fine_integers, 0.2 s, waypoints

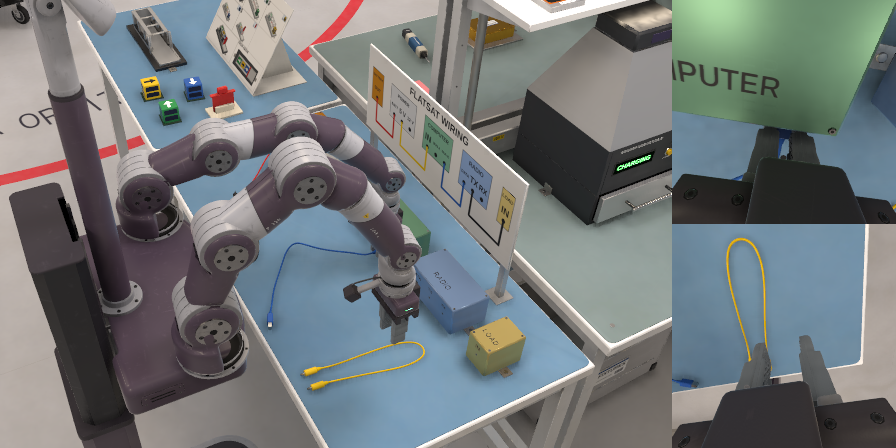R 408 -237 182, 1 0 -100, 2 -100 0, 32. L 568 95 49, -5 0 -100, 2 -100 0, 15. Base. Camera -144 -1071 1349, 34 66 -67, 90 -44 1
40832,-23716,18211,31409,286,129,3179,56779,9511,4920,-31389,-313,793,1479,0,0,0

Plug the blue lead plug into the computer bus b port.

40907,-23717,18177,31409,286,109,3179,57142,9558,4929,-31384,-313,808,46,12,1,0
